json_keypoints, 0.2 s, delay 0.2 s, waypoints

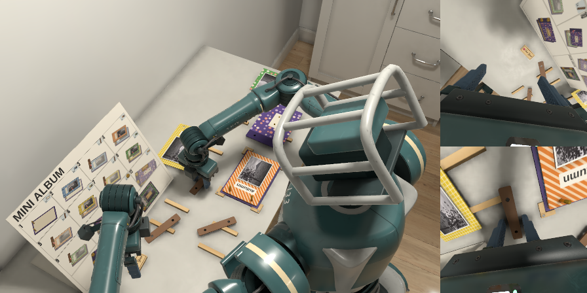R 459 13 16, 2 -9 -100, -99 -16 0, 35. L 331 330 185, -1 0 -100, 80 -60 -1, 110. Base. Camera -154 524 1149, 46 -44 -77, -70 -71 0
{"right": {"points": [456.7, 23.9, 135.5, 485.8, 17.2, 16.1, 431.3, 8.4, 16.0]}, "left": {"points": [332.8, 329.5, 305.1, 383.4, 291.1, 184.3, 279.4, 369.1, 185.9]}, "base": [0.0, 0.0, 0.000]}

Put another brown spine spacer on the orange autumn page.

{"right": {"points": [456.7, 23.6, 135.9, 485.9, 17.0, 16.5, 431.4, 8.2, 16.4]}, "left": {"points": [332.8, 329.8, 305.1, 383.4, 291.5, 184.3, 279.4, 369.4, 185.9]}, "base": [-0.1, 0.3, -0.001]}
